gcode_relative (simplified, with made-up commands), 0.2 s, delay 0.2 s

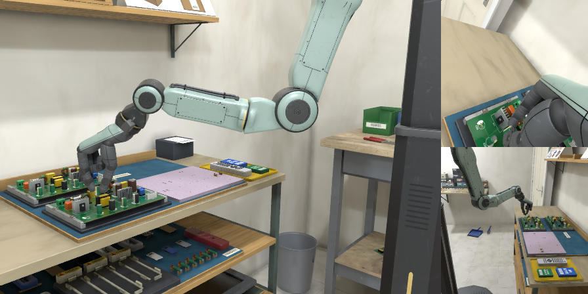R 591 292 103, 5 1 -100, 95 30 5, 0, tips 19 42 149, 22 69 150, 8 54 76, -13 52 68. Base. Camera -158 1022 418, 47 -86 -21, -87 -49 1

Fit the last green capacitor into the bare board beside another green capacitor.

G91 G1 X-0.1 Y8.7 Z-2.0 A0.0 B0.0 C0.0 S0.0
